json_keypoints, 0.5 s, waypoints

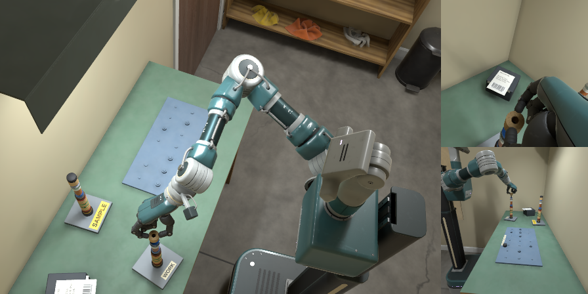R 487 131 270, -10 37 -92, 94 34 3, 13, tips 17 27 107, 17 65 108, 6 45 63, -10 43 56, -22 41 51. Camera 335 460 1332, 3 -52 -85, -97 -22 10
{"arm": {"points": [499.2, 86.3, 380.5, 471.5, 125.7, 269.4, 502.7, 136.9, 270.5], "thumb": [17.4, 26.8, 106.8], "index": [17.4, 65.0, 108.1], "middle": [6.4, 44.9, 62.9], "ring": [-9.9, 42.9, 55.9], "little": [-21.7, 41.5, 51.0]}}

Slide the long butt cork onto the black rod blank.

{"arm": {"points": [499.6, 87.3, 358.7, 477.6, 128.5, 247.7, 496.4, 135.2, 248.2], "thumb": [16.8, 29.3, 105.3], "index": [18.4, 61.1, 106.6], "middle": [6.4, 44.9, 62.8], "ring": [-10.0, 43.1, 55.7], "little": [-21.0, 40.6, 51.7]}}
